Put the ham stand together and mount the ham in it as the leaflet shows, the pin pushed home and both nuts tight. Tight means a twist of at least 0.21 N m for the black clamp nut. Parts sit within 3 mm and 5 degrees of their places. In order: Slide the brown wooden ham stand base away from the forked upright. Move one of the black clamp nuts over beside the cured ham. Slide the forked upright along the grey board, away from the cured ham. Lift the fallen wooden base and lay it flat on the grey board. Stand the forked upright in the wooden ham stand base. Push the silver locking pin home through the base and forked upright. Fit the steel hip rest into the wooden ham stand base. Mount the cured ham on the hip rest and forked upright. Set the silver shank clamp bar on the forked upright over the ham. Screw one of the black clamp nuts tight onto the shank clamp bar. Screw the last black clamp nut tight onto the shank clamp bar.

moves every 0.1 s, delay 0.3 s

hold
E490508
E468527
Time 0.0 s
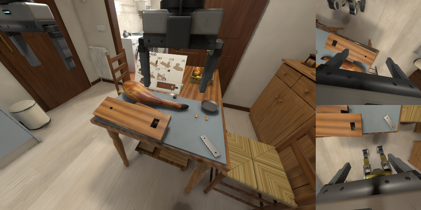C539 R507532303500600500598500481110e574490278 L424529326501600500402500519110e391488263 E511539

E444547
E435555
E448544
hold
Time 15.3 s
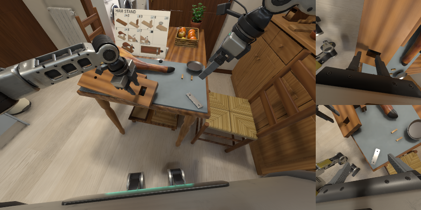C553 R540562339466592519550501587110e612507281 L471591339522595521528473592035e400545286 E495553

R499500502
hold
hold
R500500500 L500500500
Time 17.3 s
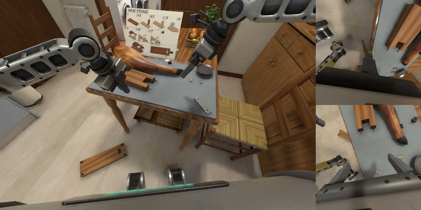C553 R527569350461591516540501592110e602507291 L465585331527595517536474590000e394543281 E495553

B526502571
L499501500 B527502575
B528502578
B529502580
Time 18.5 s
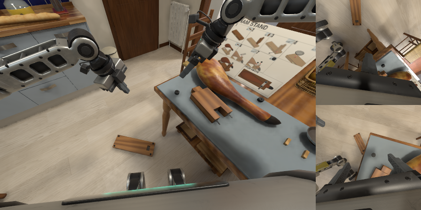C553 R527569350462591516540501592110e603507289 L465585331527595517536474590000e394543281 E495553

B515501542
B512500533
R501499500 L501499500 B509500524
B506500515
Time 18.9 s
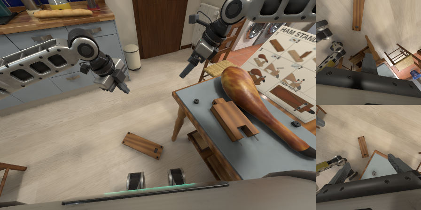C553 R527569350462591516540501592110e602507291 L465585331527595517536474590000e393543280 E495553

R501500500 L501500500 B502500505
B500500491
B500500476
R501500500 L501500500 B501500461
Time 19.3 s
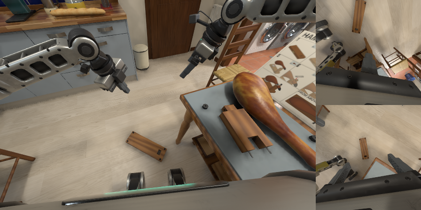C553 R527569350462591516540501592110e601507293 L465585331527595517536474590000e393543280 E495553

R501500500 L501500501 B502500448
R502500499 B502500438
L501500500 B502500432
B501500430
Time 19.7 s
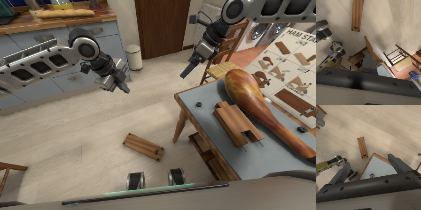C553 R527569350462591516540501592110e600507295 L466585331527595517536474590000e392543278 E495553

B501500432
B501500437
B502500445
B501500457
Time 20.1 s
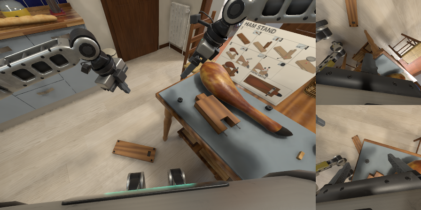C553 R528569349461591516540501592110e600508295 L466585331527595517536474590000e391543277 E495553

R499500500 B501500471
L499499500 B500500487
R498500501 L498500500
B500500499
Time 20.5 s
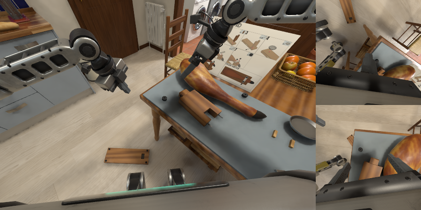C553 R528569349461591516540501592110e601508294 L466586331526595517536474590000e392543279 E495553

B500500497
B500500494
B500500493
B501500491
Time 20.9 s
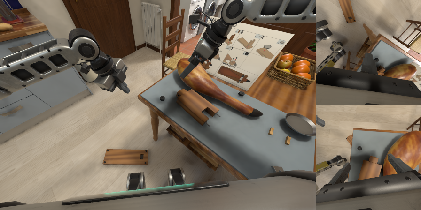C553 R527569350462591516540501592110e601508294 L466585331527595517536474590000e393543280 E495553

B501500490
B500500488
B500500487
B500500486
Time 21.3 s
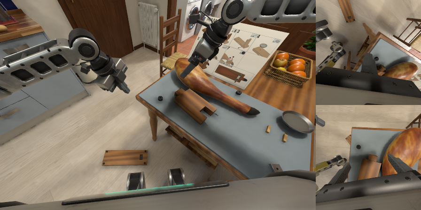C553 R527569350462591516540501592110e601508294 L466585331527595517536474590000e392543279 E495553

R500500500 B500500486
B501500485
B501500484
B500500483
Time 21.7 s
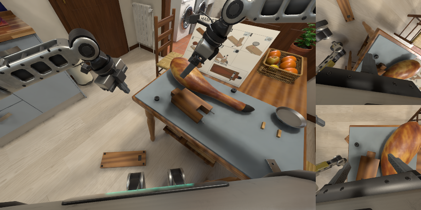C553 R527569350462591516540501592110e601507294 L466585331527595517536474590000e392543279 E495553

B500500482
B500500482
B501500483
B501500483
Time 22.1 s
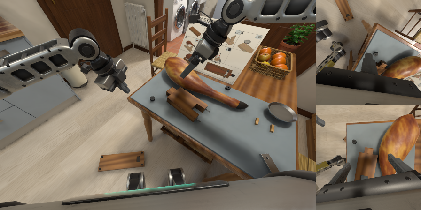C553 R527569350462591516540501592110e601507294 L466585331527595517536474590000e392543279 E495553

B500500483
B500500483
B500500484
L500500500 B501500485
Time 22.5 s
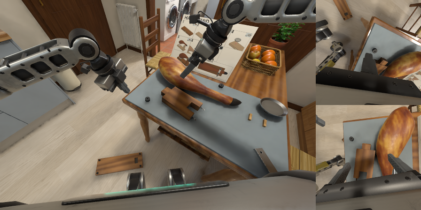C553 R527569350461591516540501592110e601507294 L466585331527595517536474590000e392543279 E495553

B501500486
B500500487
B500500488
B500500489
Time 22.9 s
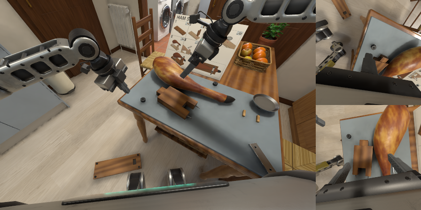C553 R527569350461591516540501592110e601508294 L466585331527595517536474590000e392543279 E495553

B500500491
B500500493
B500500494
B500500495
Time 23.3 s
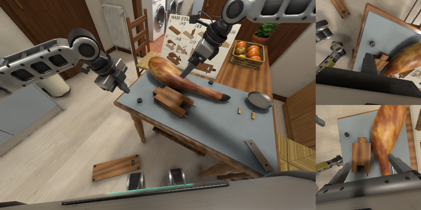C553 R527569350461591516540501592110e601507294 L466585331527595517536474590000e392543279 E495553

hold
hold
hold
B500500499
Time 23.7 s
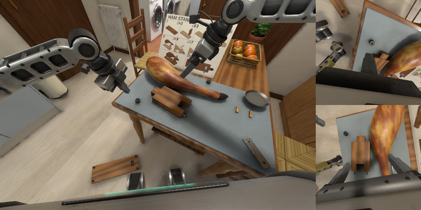C553 R527569350461591516540501592110e601507293 L466585331527595517536474590000e393543280 E495553

B500500498
B501500497
B501500497
B500500497
B500500497
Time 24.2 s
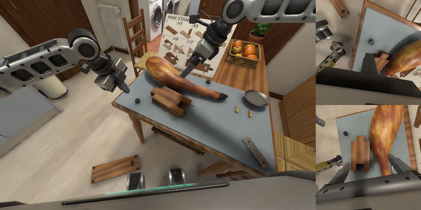C553 R527569350462591516540501592110e601507293 L466585331527595517536474590000e393543280 E495553

B500500496
B500500495
B500500494
B500500494
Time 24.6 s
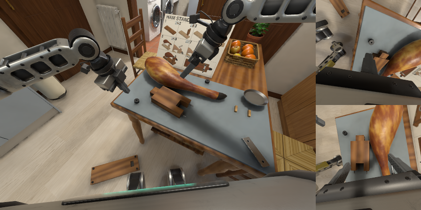C553 R527569350462591516540501592110e601508293 L466585331527595517536474590000e393543280 E495553

B500500494
B500500494
B500500493
B500500492
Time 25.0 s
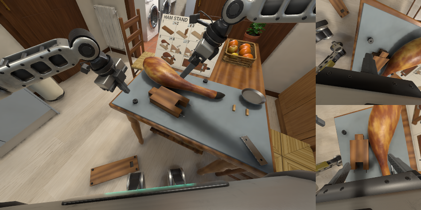C553 R527569350462591516540501592110e601508293 L466585331527595517536474590000e393543280 E495553

B500500492
B500500492
B501500492
B501500492
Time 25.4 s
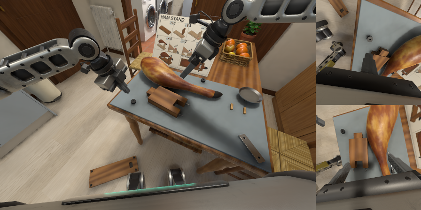C553 R527569350462591516540501592110e601507293 L466585331527595517536474590000e393543280 E495553

B500500491
B500500491
B500500491
B500500491
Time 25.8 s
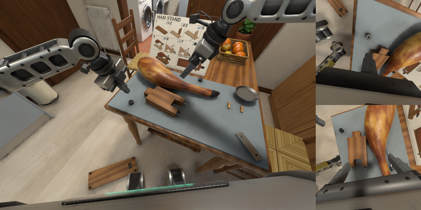C553 R527569350462591516540501592110e601507293 L466585331527595517536474590000e393543280 E495553

B500500491
B500500491
B500500492
B500500492
